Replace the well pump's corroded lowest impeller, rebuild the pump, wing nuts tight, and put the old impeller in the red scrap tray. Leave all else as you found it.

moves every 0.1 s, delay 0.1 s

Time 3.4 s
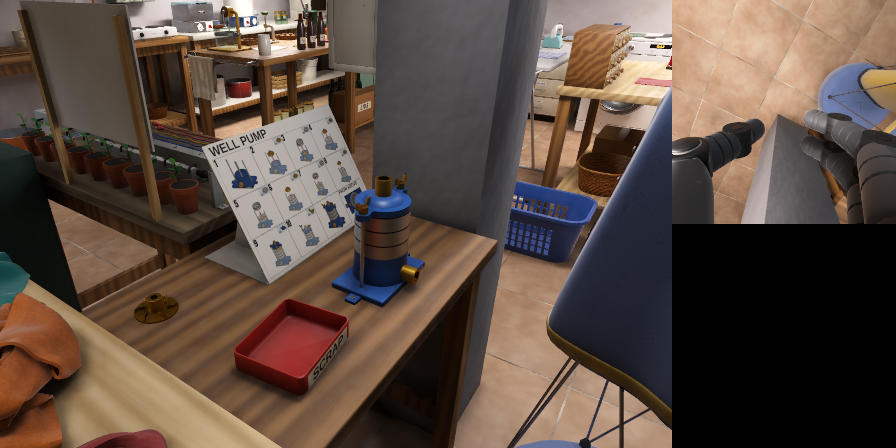C527 R712558547500600500481500402040t500468677i515530678m485530678e791470468

hold
R499499499
hold
B498503505
B495509513
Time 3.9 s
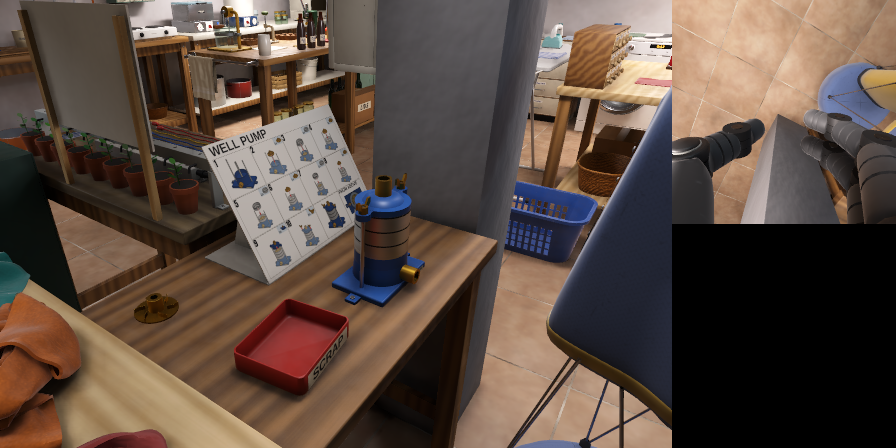C527 R712558547500600500482500402040t500468677i515530678m485530678e791470468

B493515522
B490520530
B486525538
B483530546
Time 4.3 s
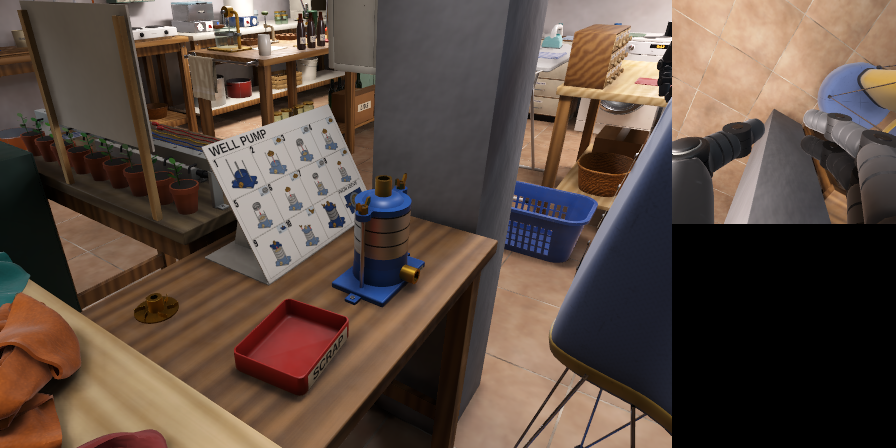C527 R696558543500600500491500400040t500468677i515530678m485530678e782470471

B481535553
B478539560
B475543566
B473547571
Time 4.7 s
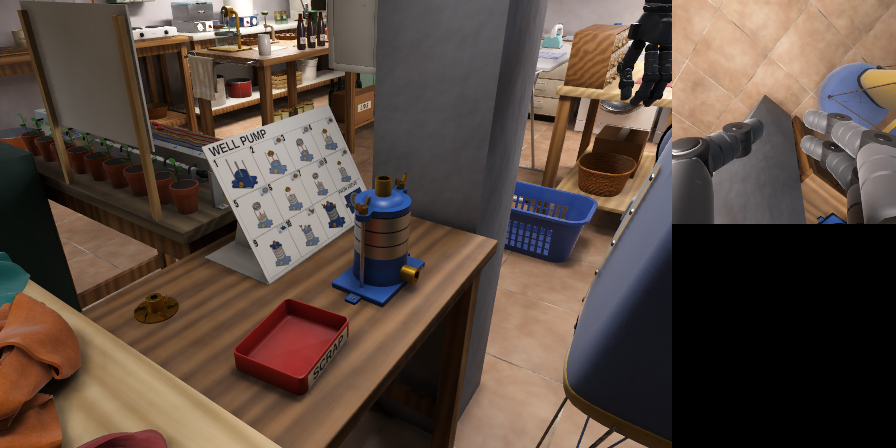C527 R665558531500600500509500400040t500468677i515530678m485530678e763470476

B472549574
B470550577
B469552581
B469553582
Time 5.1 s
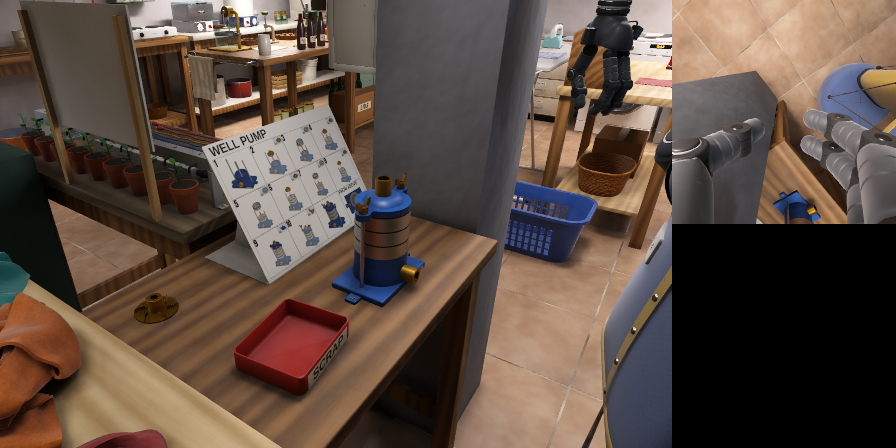C527 R630558508500600500531500405040t500468677i515530678m485530678e738470477

B469554582
B469553581
B469551580
B470550577
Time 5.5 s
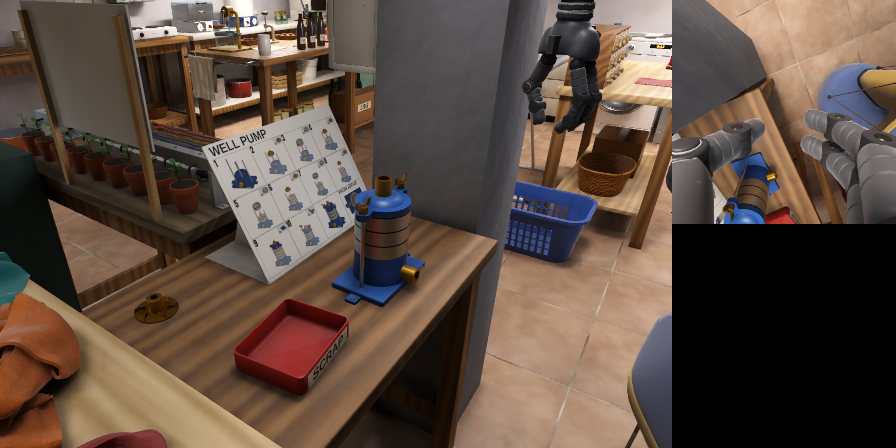C527 R599558475500600500554500416040t500468677i515530678m485530678e711470472

B472548574
B474545570
B476542563
B478539558
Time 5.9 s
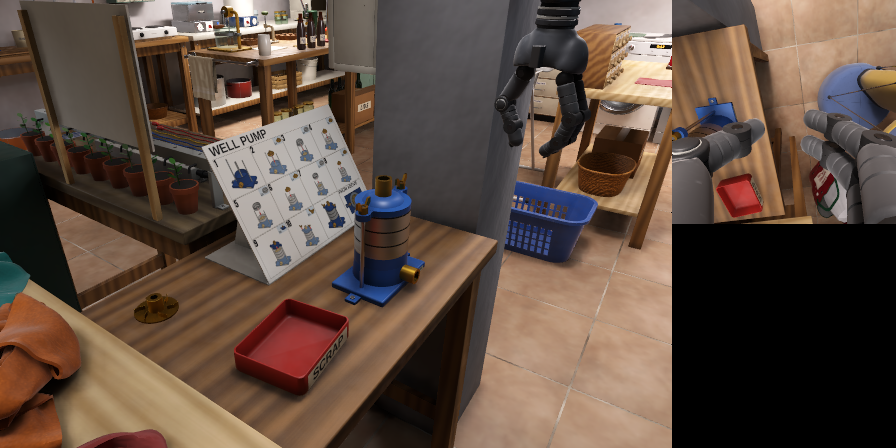C527 R582558446500600500569500427040t500468677i515530678m485530678e695470465

B481534552
B484529544
B487524536
B489519529
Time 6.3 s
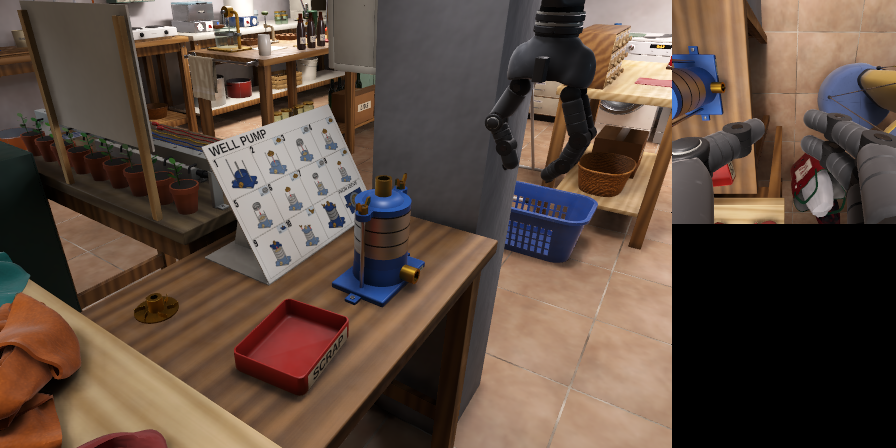C527 R572558419500600500579500439040t500468677i515530678m485530678e678470454

B493513520
B496507511
hold
hold
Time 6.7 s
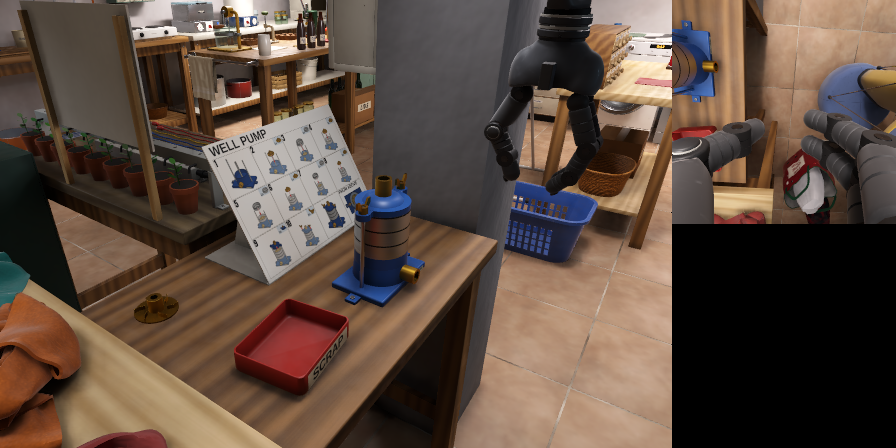C527 R570558412500600500582500443040t500468677i515530678m485530678e675470451

hold
hold
R497499505
R492501514
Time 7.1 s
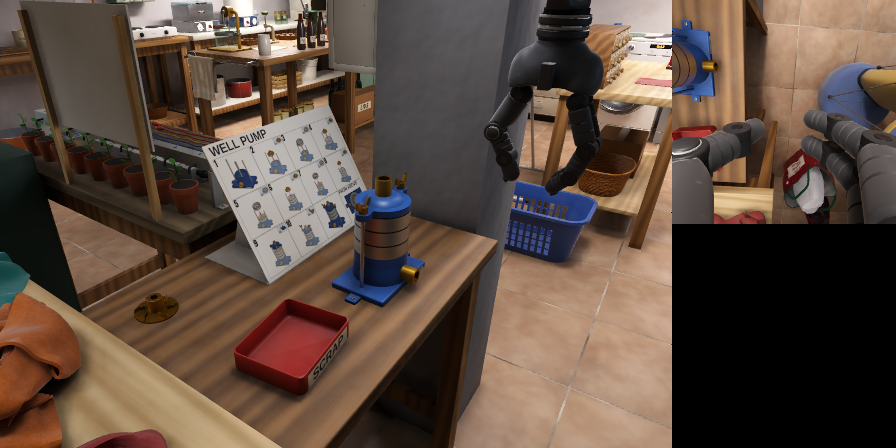C527 R570558413500600500582500443040t500468677i515530678m485530678e675470451

R484504526
R479506535e486499504
R476507541e488484491
R475506542e486483490
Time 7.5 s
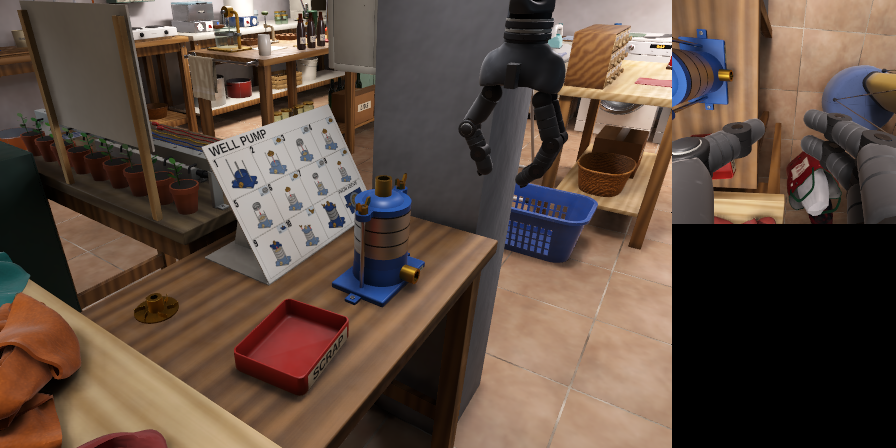C527 R563561426501600498582499443040t500468677i515530678m485530678e671470453

R476505542e481493500
R475507544
R475507545
R475507544
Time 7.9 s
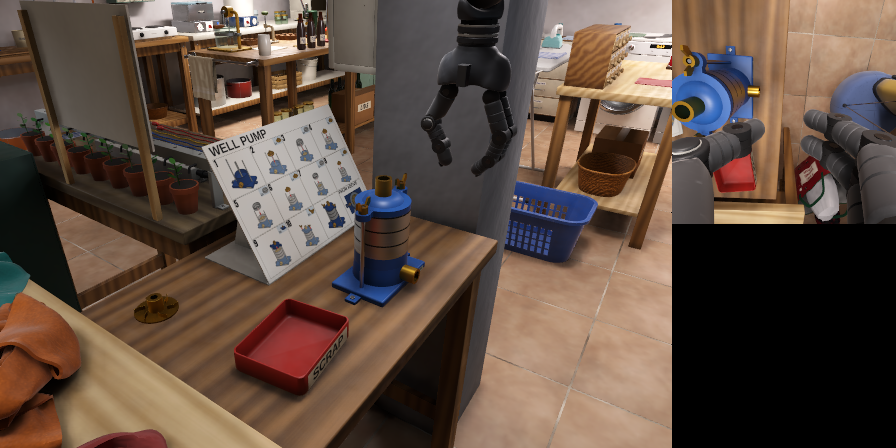C527 R550564447501600498582498443040t500468677i515530678m485530678e661466453

R475507543
R475507543
R476506542
R478505539502499501500
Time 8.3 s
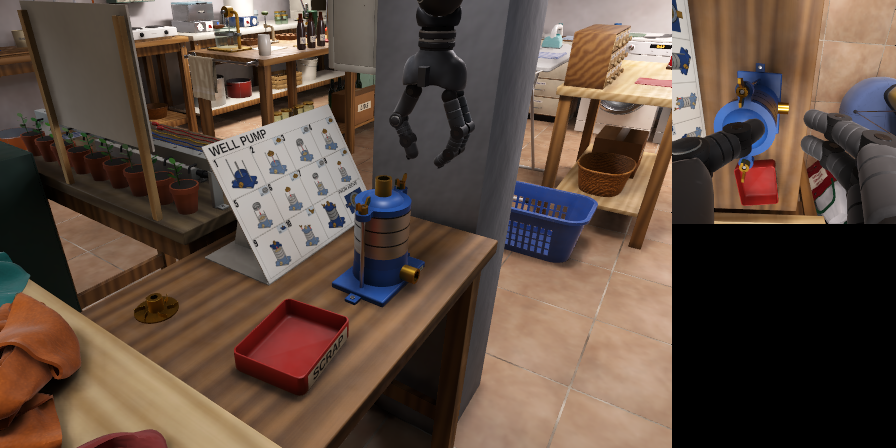C527 R539568467501600498582498443040t500468677i515530678m485530678e649466456

R483504530
R489502519
R496499508
R500498502
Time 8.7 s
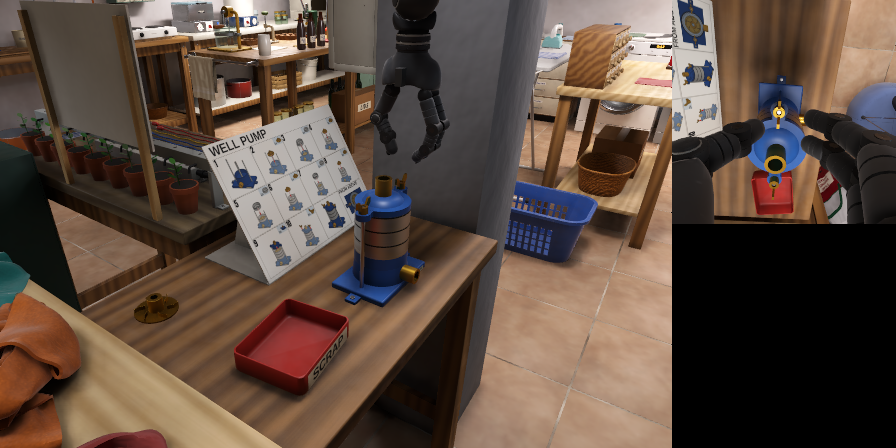C527 R534570476500600499582499443040t500468677i515530678m485530678e643467457

hold
hold
R505502496
R511506492500501500500
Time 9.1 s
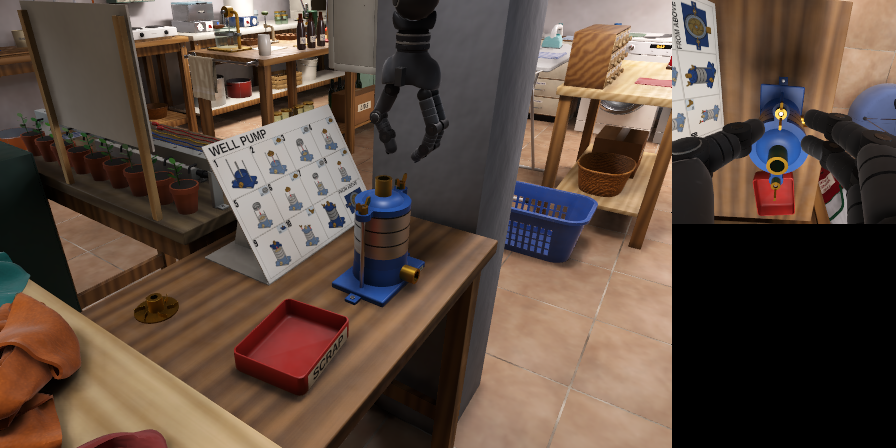C527 R534570476500600500582500443040t500468677i515530678m485530678e644467457

R519511486
R524516483
R521521485
R514524489500501500500
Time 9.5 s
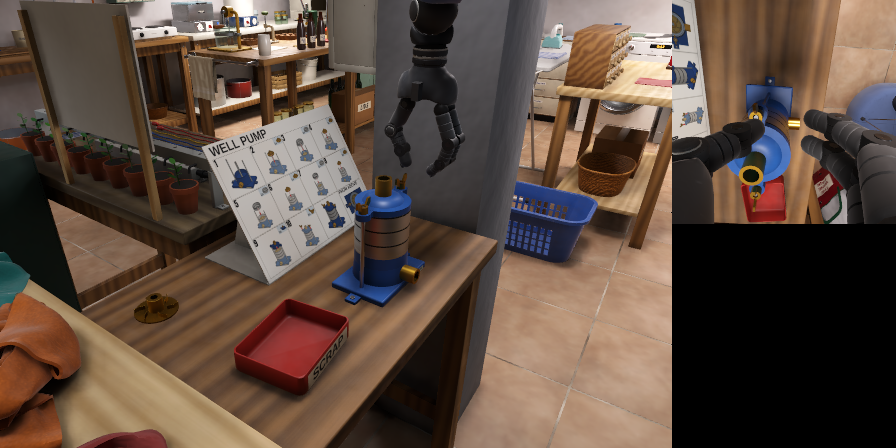C527 R543577470500600500582500443040t500468677i515530678m485530678e652471459

R507521494
R502515500
R498507513
R494501523
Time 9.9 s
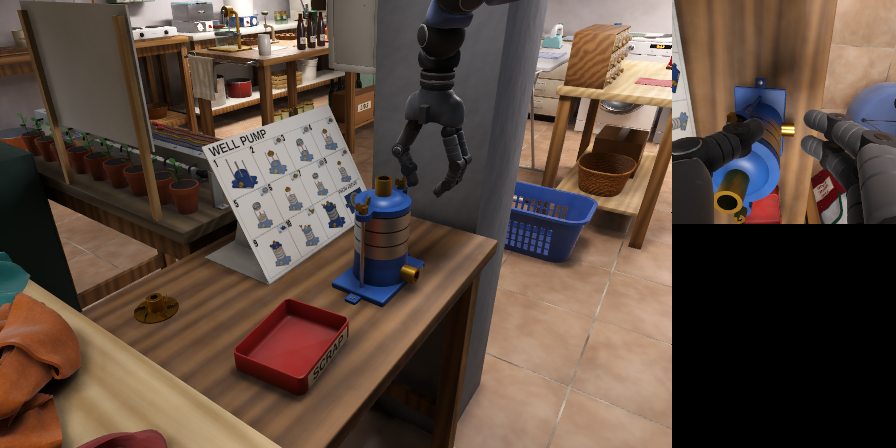C527 R544585470500600500581500442040t500468677i515530678m485530678e653474461

R484498520
R474498509
R473499491t500497501
R481499477t500497501
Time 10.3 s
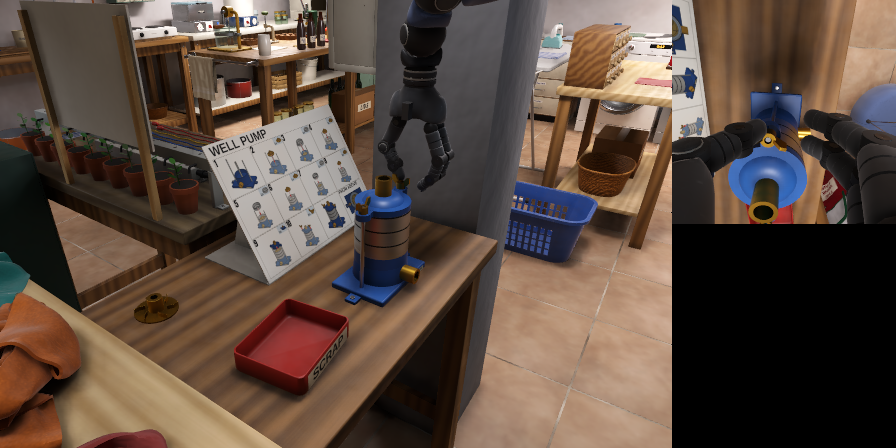C527 R535585475500600500581500442038t500469676i515530678m485530678e643475463

R498498471
R515497473t500499500
R527497488
R529498504t500503499
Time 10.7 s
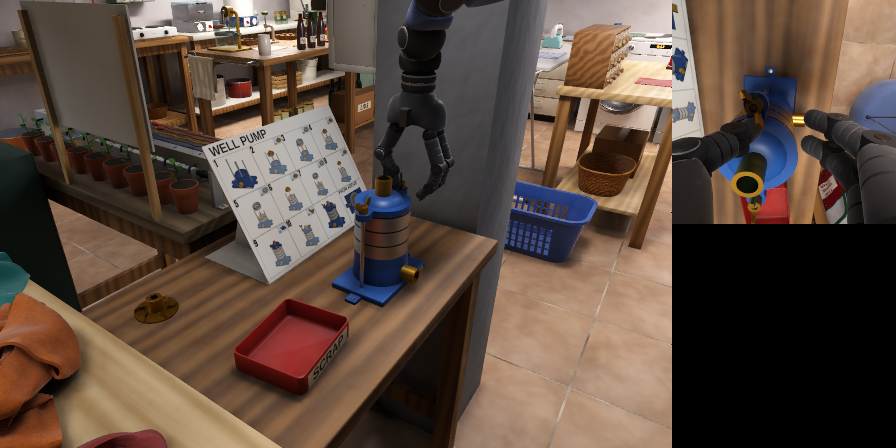C527 R537584466500600501581500442043t500464677i515530678m485530678e645475463

R520499519
R507499529t500502499
R490499526t500501500
R477499516
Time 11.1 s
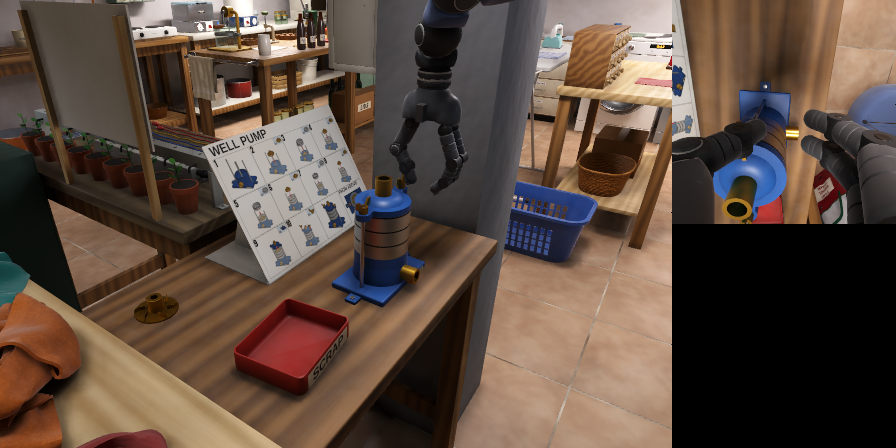C527 R542584475500600500582500442036t500471676i515530678m485530678e650475462

R472499498t500497501
R477498482t500496501
R492498472
R509498471
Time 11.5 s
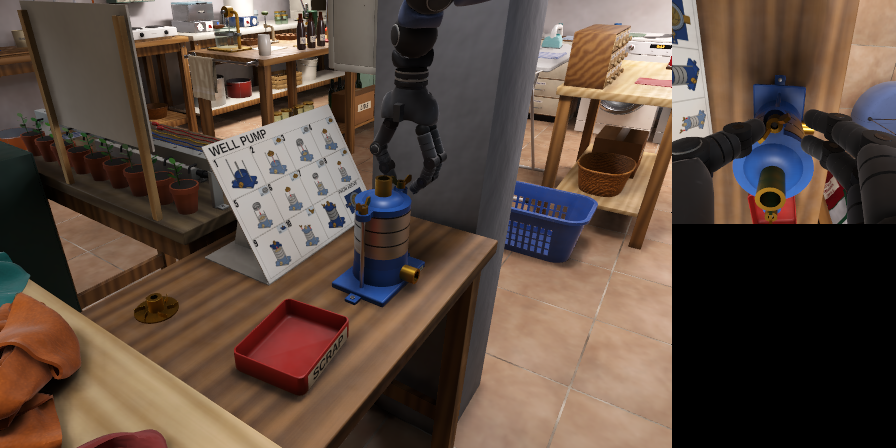C527 R534584470500600500581500442041t500466677i515530678m485530678e642475463

R523498483
R530498497
R524498514t500503499
R513498527t500503499
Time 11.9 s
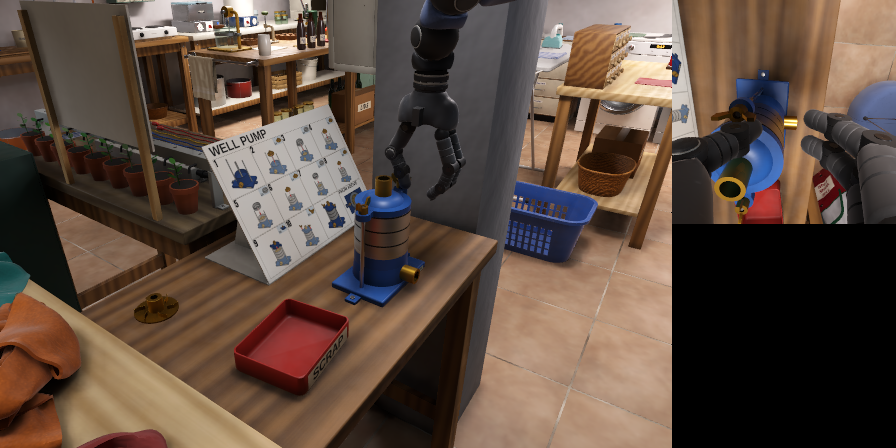C527 R543584468500600500582501442041t500466677i515530678m485530678e652475462

R495499528t500502500
R480499521
R472499504
R473499487t500497501
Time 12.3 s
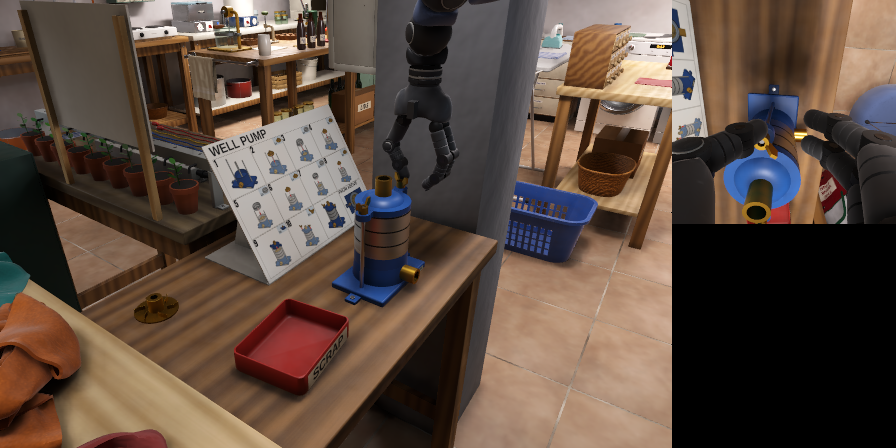C527 R537584476500600500581500442037t500470676i515530678m485530678e645475463

R486498475t500497501
R503498470
R519498478
R528498492
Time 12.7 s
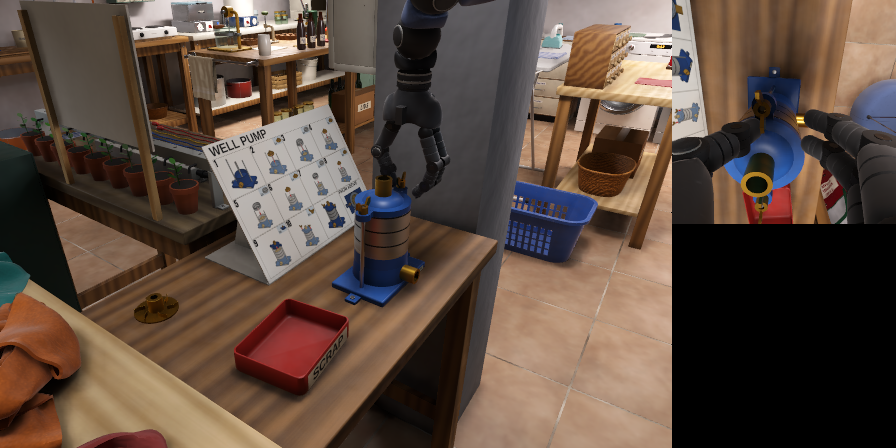C527 R537584466500600501581500442042t500465678i515530678m485530678e646475463

R527498509
R518498523t500503499
R501499528
R486499525
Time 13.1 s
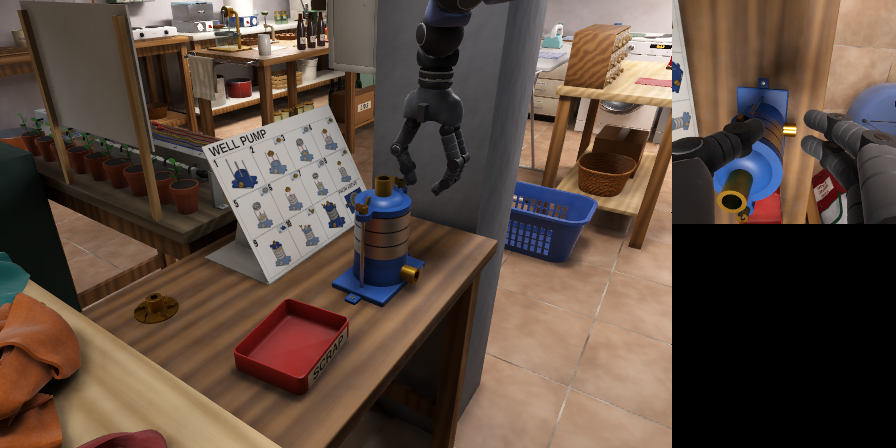C527 R544584472500600500582500442038t500469676i515530678m485530678e653475462

R474499510t500498500
R471499493t500497500
R481498479t500497500
R496498471t500497500e494496497
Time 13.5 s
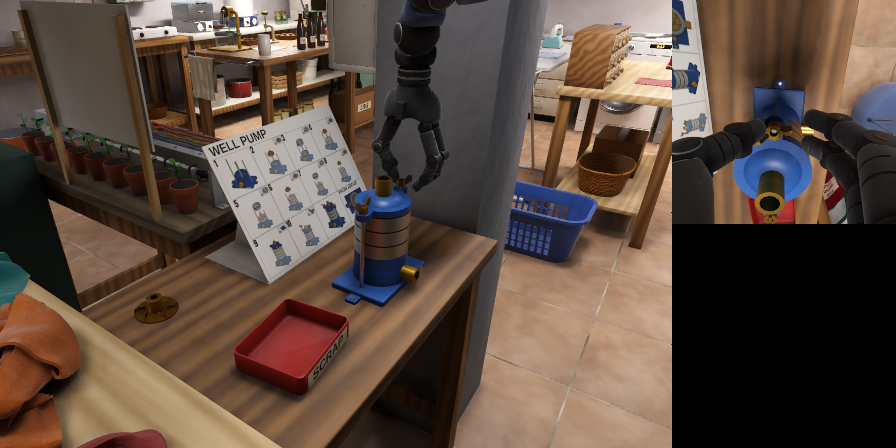C527 R534584474500600500581500442039t500469676i515530678m485530678e644475463

R514498474e511493494
R526498484t500501500
R529498503t500503500
R522498519t500504500
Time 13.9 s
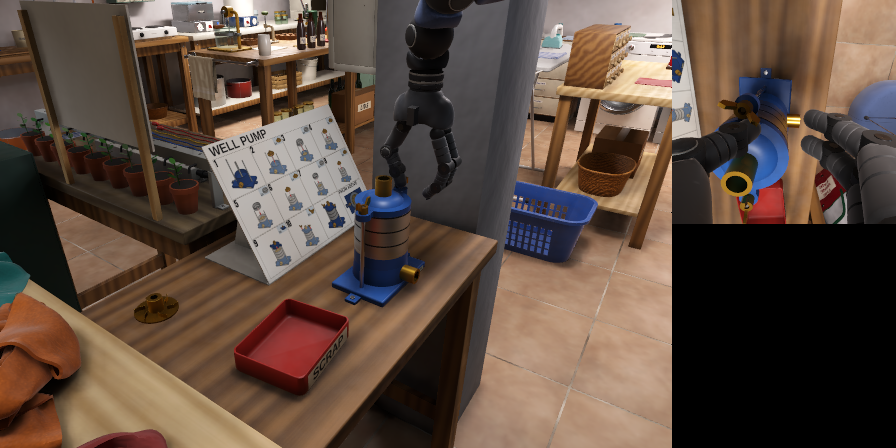C527 R542584466500600501582501442042t500466676i515530678m485530678e650472460

R507499528t500503500
R491499527
R477499516t500499501e471494499
R472499500t500499500e468493498
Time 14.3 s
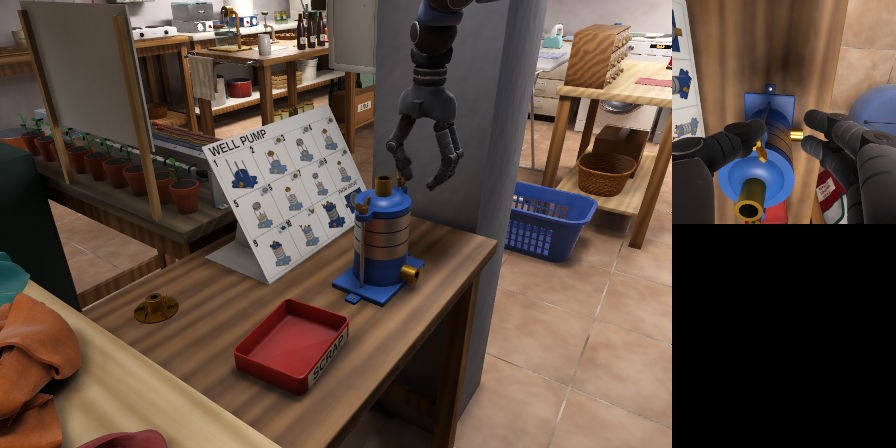C527 R539584477500600499581500442038t500469677i515530678m485530678e646471460

R478497482t500499500
R489498475t500504500i500496500m500496500
R496500491t500503500i500499500m500499500
R497503512t500506498i500496499m500496499
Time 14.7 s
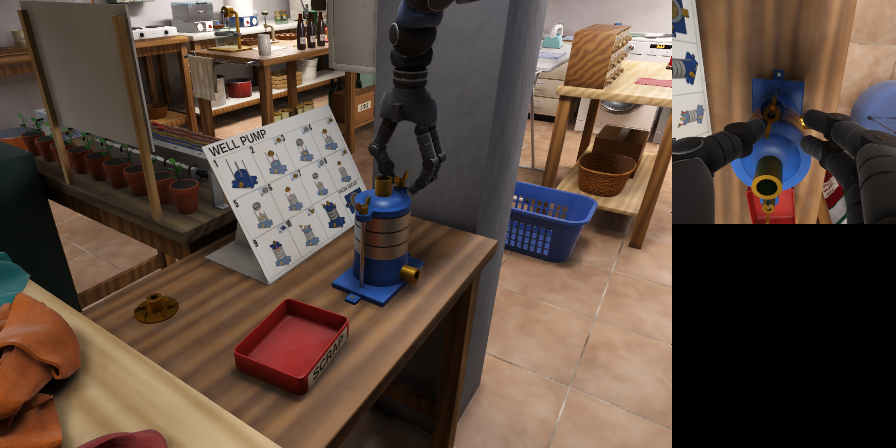C527 R533584471500600501581500442034t500471677i515528678m485528678e640470460

R497504518t500501500i500499500m500499500
R498502512t500503500i500497500m500497500
R501499505t500500501i500499501m500499501
Rt500502500i500499500m500499500
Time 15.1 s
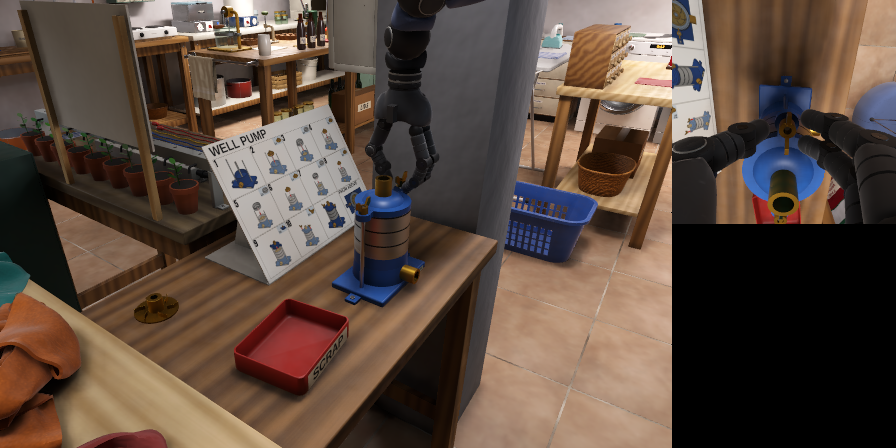C527 R532586476500600500581500442029t500474676i515526678m485526678e639471460

Rt500499500
hold
Rt500504500i500496500m500496500
Rt500504500
Rt500504500i500496500m500496500
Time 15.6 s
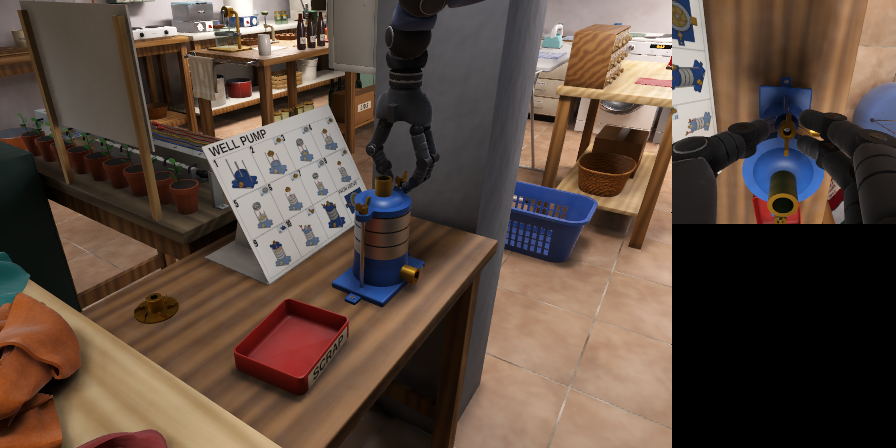C527 R532585476500600500581500442026t500476676i515524678m485524678e639471460

Rt500504500i500496500m500496500
Rt500504500i500496500m500496500
Rt500504500i500496500m500496500
Rt500504500i500496500m500496500
